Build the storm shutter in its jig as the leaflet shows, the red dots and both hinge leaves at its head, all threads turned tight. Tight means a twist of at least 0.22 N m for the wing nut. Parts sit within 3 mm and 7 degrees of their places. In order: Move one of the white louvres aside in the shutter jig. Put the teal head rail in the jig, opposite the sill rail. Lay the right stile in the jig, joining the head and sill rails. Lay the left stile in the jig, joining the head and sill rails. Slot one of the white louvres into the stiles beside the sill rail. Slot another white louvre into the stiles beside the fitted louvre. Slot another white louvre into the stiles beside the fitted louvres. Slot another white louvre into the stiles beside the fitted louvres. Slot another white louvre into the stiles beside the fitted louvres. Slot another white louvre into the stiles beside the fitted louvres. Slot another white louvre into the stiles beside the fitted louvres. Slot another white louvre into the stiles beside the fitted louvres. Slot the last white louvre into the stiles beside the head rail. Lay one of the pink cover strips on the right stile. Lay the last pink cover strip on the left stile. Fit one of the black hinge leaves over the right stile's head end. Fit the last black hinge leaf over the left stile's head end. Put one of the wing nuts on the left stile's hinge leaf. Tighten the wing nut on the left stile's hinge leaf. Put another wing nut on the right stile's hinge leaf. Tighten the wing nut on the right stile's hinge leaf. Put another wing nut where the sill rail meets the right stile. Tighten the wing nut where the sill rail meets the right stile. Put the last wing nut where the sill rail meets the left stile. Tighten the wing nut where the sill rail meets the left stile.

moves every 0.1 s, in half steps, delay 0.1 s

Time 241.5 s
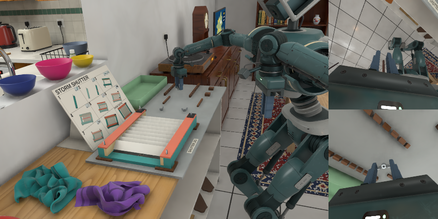C523 R514642657498600500553501415035e588571666 L572595449500600500500500600018e623567400

R510488390499450497500
R510488390501452498500
R509486389500452500500
R509486389498450499500e461490483 Le500502500
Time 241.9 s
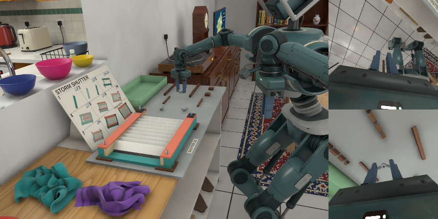C523 R516639634499600500580501440035e585571665 L572595449500600500500500600018e624567400

R509488389498450499500e456490480
R506486389498452499500e448490474
R508486390498452499500e442494468
R509486389500450500500e440492464
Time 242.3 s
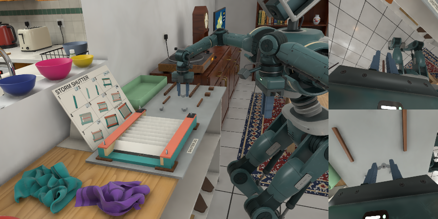C523 R518636610499600500596501472035e576569661 L572595449499600500500500600018e623568400

R510486390500450500500e439492458
R509486389498450499500e435488449
R507486388498452499500
R509486389500452500500
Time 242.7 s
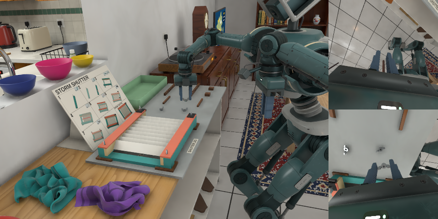C523 R520633587499600500600501508035e563567651 L572595449500600500500500600018e623568400

R509484389500452500500
R508486390498450499500
R507490395498454499500
R507498411498460499500
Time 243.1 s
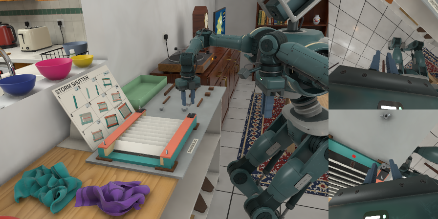C523 R522630564500600500590500543035e549565636 L572595449500600500500500600018e623568400

R506504431500470500500
R503510460499482502500
R501512482497492501500
R500508496
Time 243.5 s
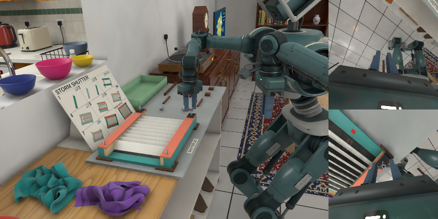C523 R523631551500600500580500559035e542566624 L572595449500600500500500600018e623568400

R500502500500500500500
hold
hold
R496500500498502499500
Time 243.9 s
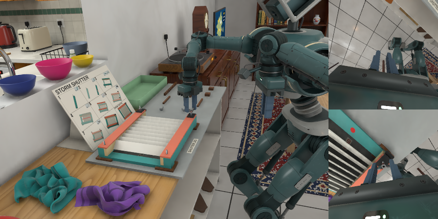C523 R523632551500600500580500560035e542567624 L572595449500600500500500600018e623568400

R494498499
R498500499498502499500
R503500499
hold
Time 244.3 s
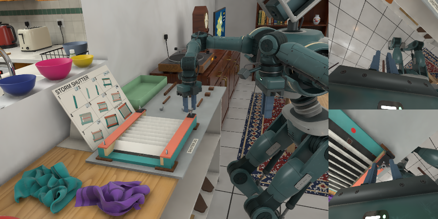C523 R522632551500600499581501559035e542567624 L572595449500600500500500600018e623568400

hold
hold
R503500502e500494500
R505500503e502490504
R502500501e500496500
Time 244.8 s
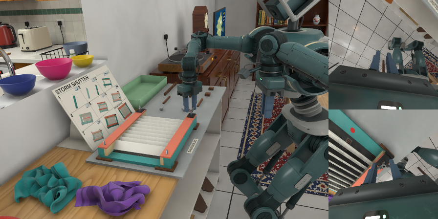C523 R523632551500600499581500559035e542567624 L572595449500600500500500600018e623568400

R497500498
hold
hold
hold
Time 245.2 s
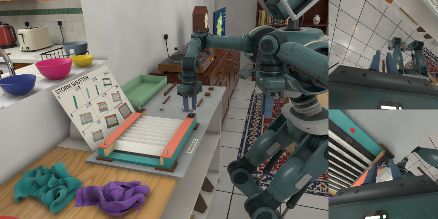C523 R523632551500600499581500559035e542566624 L572595449500600500500500600018e624567400

hold
R500502500
R500506500
R500512500
R500514500
R500514500
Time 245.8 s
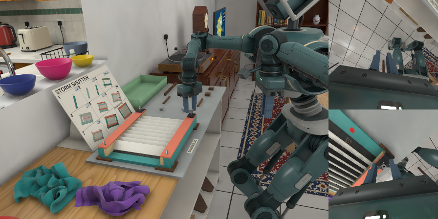C523 R523633551500600499581500559035e542567624 L572595449500600500500500600018e624567400

R500510500
R500506500
hold
hold
R502504501500532500500
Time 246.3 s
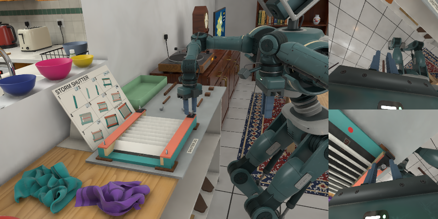C523 R523635551500600499581501559035e541568624 L572595449499600500500500600018e624567400

R503504502500562500500
R503504502500576500500
R503504502500578500500
R504504500500578500500e499496497
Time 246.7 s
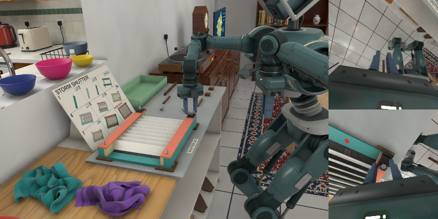C523 R523635551500600499596501527035e542568624 L572595449500600500500500600018e624567400

R504504500500578500500 Le497504501
R504504500500578500500
R505504499500578500500
R504504498500576500500e500496500
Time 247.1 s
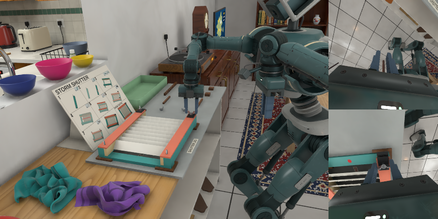C523 R524635551499600499596501472035e542568625 L572595449500600500500500600018e623568400

R504502498500576500500 Le500500500
R504502498500578500500
R504504498500572500510
R504502498500546500509
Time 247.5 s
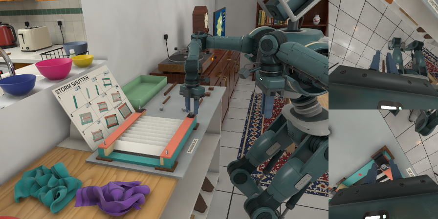C523 R525635551498600499567501425035e542567624 L572595449499600500500500600018e623568400

R501500498500518500500
hold
hold
R505494503501500498500
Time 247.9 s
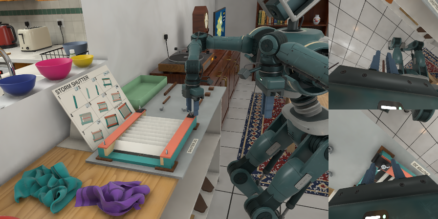C523 R525636550498600499550501413044e541567624 L572595449500600500500500600018e623568400

R514488504502500497500
R524490498
R532496486
R531500467
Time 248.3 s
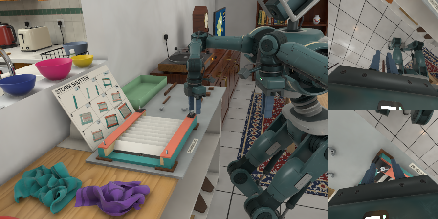C523 R529634550499600500550501413044e542566624 L572595449500600500500500600018e623568400

R525502454
R500502453
R474500461
R458500473
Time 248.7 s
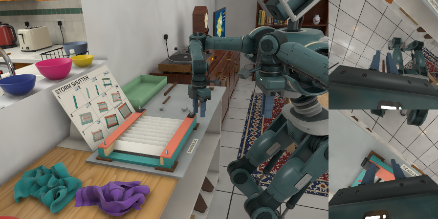C523 R531634542500600501550501413044e539567617 L572595449500600500500500600018e623568400

R452500483
R455500513
R467500539
R494500548
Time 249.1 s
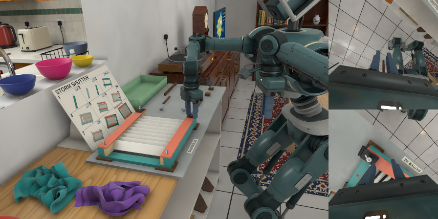C523 R523634541500600500550500413043e537568613 L572595448500600500500500600018e623568400

R521500543
R541500532
R551502519
R546502490
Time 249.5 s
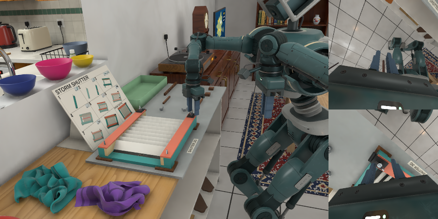C523 R527634548499600500550500413044e540567621 L572595449500600500500500600018e623568400

R533500461
R506500452
R480500455
R459500468
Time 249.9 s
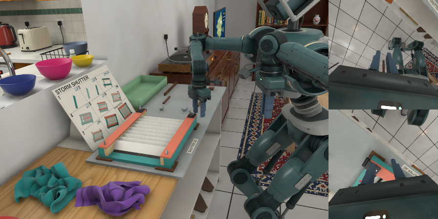C523 R531634542499600501550501413044e539568617 L572595449500600500500500600018e623568400

R450500479
R454500510
R467500539
R494500548e514494543
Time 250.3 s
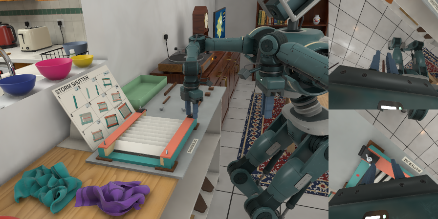C523 R523634541500600500550500413043e538568613 L572595448500600500500500600018e623568400

R521500543e515492542
R542500530e513492533
R550502518
R546502490
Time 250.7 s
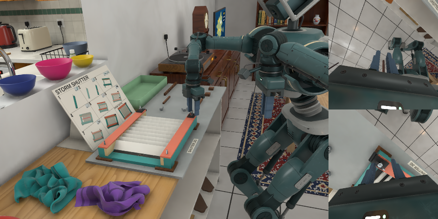C523 R527634548499600500550500413044e540567621 L572595449500600500500500600018e624567400

R533502461
R506500452
R479500457
R459498468
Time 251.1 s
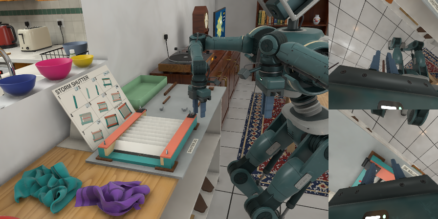C523 R531635542499600501550501413044e539568617 L572595449500600500500500600018e624567400

R450500479
R453500512
R466500540
R494500548
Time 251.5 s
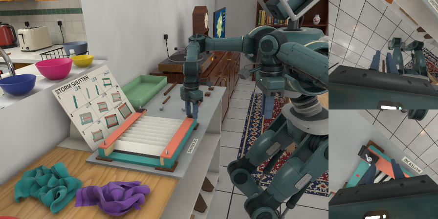C523 R523634541500600500550500413043e537568613 L572595448500600500500500600018e624567400

R522500541
R542502530
R549502520
R546500490
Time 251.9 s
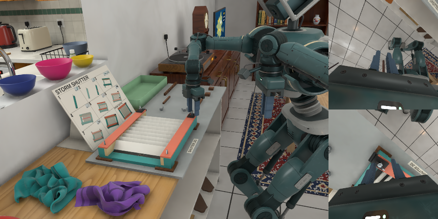C523 R527635548499600500550501413044e540568621 L572595449500600500500500600018e624567400

R533500461e487494467
R507500450
R477500456
R457498467
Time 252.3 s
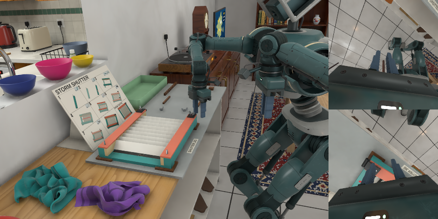C523 R532635542499600501550501413044e539567617 L572595449499600500500500600018e623568400

R449500481
R453500512
R467500539
R494500548
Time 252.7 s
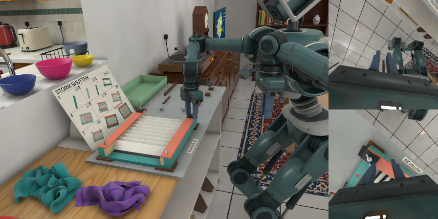C523 R523635541500600500550500413043e538568613 L572595448499600500500500600018e623568400

R522500541
R540500526
R541502518
R507504511
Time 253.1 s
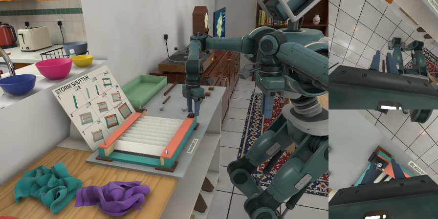C523 R527635548499600500550500413044e540568621 L572595449500600500500500600018e623568400

R470506508500500500476
R469506505
R487502502
hold
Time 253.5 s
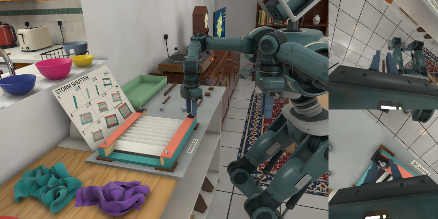C523 R524636550500600500550500413030e541569622 L572595449500600500500500600018e623568400

hold
hold
R500500500500508500500
R500500500500546500500
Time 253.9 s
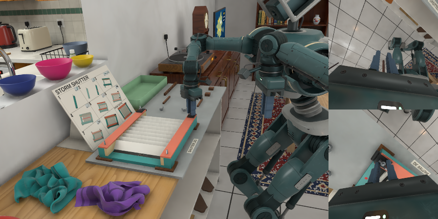C523 R524636550499600500549500413020e541569622 L572595449500600500500500600018e623568400

R500502500500588500500e501496503
R500502500500610500500
R500500500500606500500
R500500500500570500500
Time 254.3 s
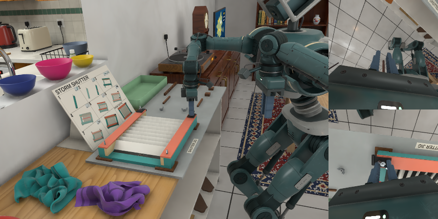C523 R524636550500600500489500401020e541568622 L572595449500600500500500600018e623568400

hold
hold
hold
R500500500500542500500
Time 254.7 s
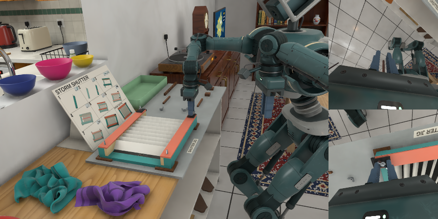C523 R524636550500600500469500405020e541569622 L572595449500600500500500600018e623568400

R500500500500578500500
R500500500500572500500e500496500
R501500498500548500500
R501500498500524500500
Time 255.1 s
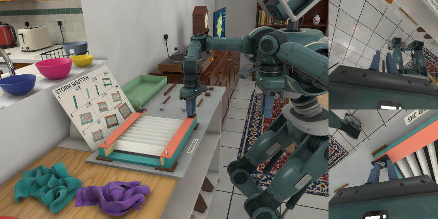C523 R524636550500600500433500426021e541569622 L572595449500600500500500600018e623568400

hold
hold
R501500498500502500522
hold
hold
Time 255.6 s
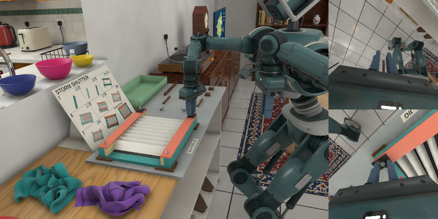C523 R524636550500600501428500430022e541568622 L572595449500600500500500600018e623568400

hold
hold
hold
hold
R500494500
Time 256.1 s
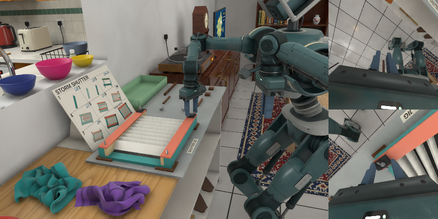C523 R524636549500600501428500431044e541568622 L572595449500600500500500600018e623568400

R499484502
R500472504
R497468512500504500500
R496476530500510500500
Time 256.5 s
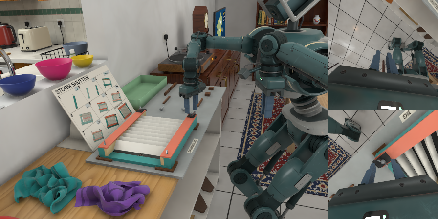C523 R524632550500600501428500431044e541567622 L572595449500600500500500600018e623568400

R494488552500516500503
R491506576500524500500
R490520594500530500500
R490528602500530500500
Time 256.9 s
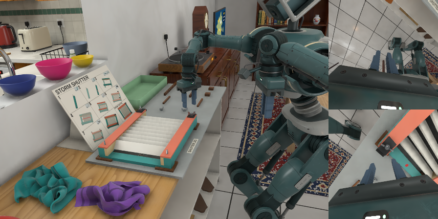C523 R522630563499600500419500442047e546566632 L572595449500600500500500600018e623568400

R489526600500530500500e554510570
R490526599500530500500e554506561
R489528596500530500500e555506556
R491528585500526500500
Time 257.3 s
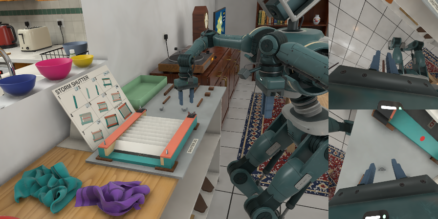C523 R520636584499600500408499461047e557568646 L572596449500600500500500600018e623568400

R493526566501520498500
R496524542501514498500
R497516521
R498508508
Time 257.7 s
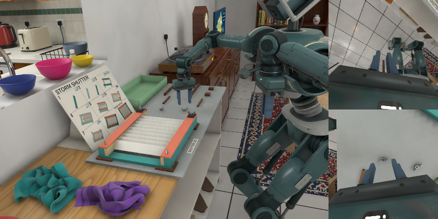C523 R518641596500600499403500474047e565570653 L572595449500600500500500600018e623568400

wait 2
R501500498
hold
R500504500500502500500
R500510500
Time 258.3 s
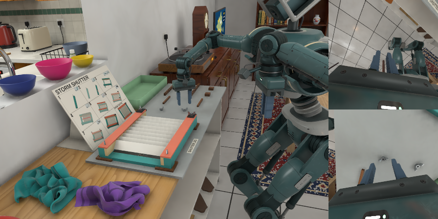C523 R518642596500600500403500474047e565571654 L572595449500600500500500600018e623568400

R500520500
R500528500499502502500
R500530500
R500528500
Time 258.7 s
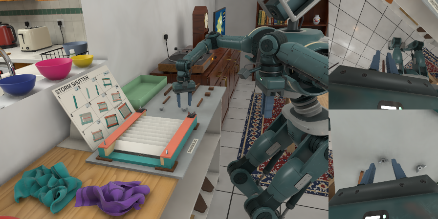C523 R518646596500600499403500475047e565572653 L572595449500600500500500600018e623568400

R498520499
R500512500
R500506500
hold
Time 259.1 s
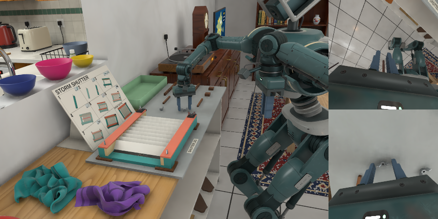C523 R518650596500600499403499476047e564574653 L572595449500600500500500600018e623568400

hold
R500500500500500500460
R500498500500500500460
R500498500500500500460
